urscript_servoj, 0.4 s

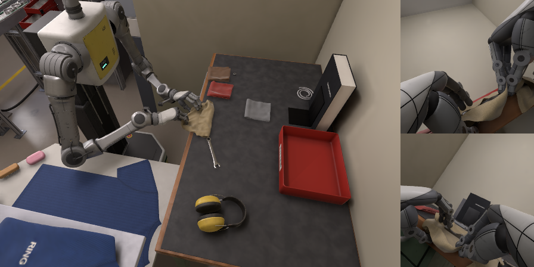R joints -3 31 -39 121 -34 -28 62, 527 -116 933, 61 33 -71, 69 20 69, 0, tips 18 47 135, 29 52 135, 5 52 136, -11 51 131. L joints 5 14 -41 95 -102 -20 120, 564 -33 922, 78 -40 -49, -47 13 -87, 38, tips 14 -25 134, 25 -78 136, 7 -79 135, -11 -76 131. Torso joints 789. Base. Camera 761 -887 1820, -12 61 -78, 98 19 -1
servoj([-0.0609, 0.5428, -0.6780, 2.1084, -0.5938, -0.4830, 1.0856]) # right
rq_move(255) # right
set_thumb([0.018, 0.047, 0.135]) # right
set_index([0.029, 0.052, 0.135]) # right
set_middle([0.005, 0.052, 0.136]) # right
set_ring([-0.011, 0.051, 0.131]) # right
servoj([0.0808, 0.2523, -0.7074, 1.6602, -1.7878, -0.3532, 2.0955]) # left
rq_move(162) # left
set_thumb([0.014, -0.025, 0.134]) # left
set_index([0.025, -0.078, 0.136]) # left
set_middle([0.007, -0.079, 0.135]) # left
set_ring([-0.011, -0.076, 0.131]) # left
set_torso([0.789])
set_base([0.000, 0.000, 0.0000])

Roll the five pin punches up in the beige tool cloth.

set_thumb([0.021, 0.074, 0.123]) # right
set_index([0.021, 0.038, 0.129]) # right
set_middle([0.006, 0.044, 0.131]) # right
servoj([0.0808, 0.2621, -0.7173, 1.6681, -1.8022, -0.3680, 2.1106]) # left
rq_move(200) # left
set_thumb([0.016, -0.032, 0.134]) # left
set_index([0.025, -0.068, 0.136]) # left
set_middle([0.006, -0.069, 0.136]) # left
set_ring([-0.011, -0.068, 0.131]) # left
set_base([0.000, 0.000, -0.0001])
